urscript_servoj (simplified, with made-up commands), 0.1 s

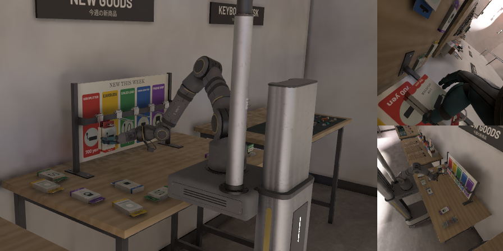R joints 39 47 29 115 118 53 104, 591 32 152, 99 -1 -16, 1 100 -1, 67, tips 12 0 105, 18 79 105, 3 79 105. Torso joints 574. Base. Camera -682 1275 622, 57 -79 -22, -81 -59 3
servoj([0.6761, 0.8168, 0.5086, 2.0025, 2.0565, 0.9286, 1.8092])
rq_move(44)
set_thumb([0.012, 0.000, 0.105])
set_index([0.018, 0.079, 0.105])
set_middle([0.003, 0.079, 0.105])
set_torso([0.574])
set_base([0.000, 0.000, 0.0000])

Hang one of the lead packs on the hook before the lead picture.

servoj([0.7419, 0.7578, 0.4932, 2.1290, 2.0338, 0.9962, 1.7785])
rq_move(43)
set_middle([0.003, 0.080, 0.105])
set_base([0.000, 0.000, -0.0001])
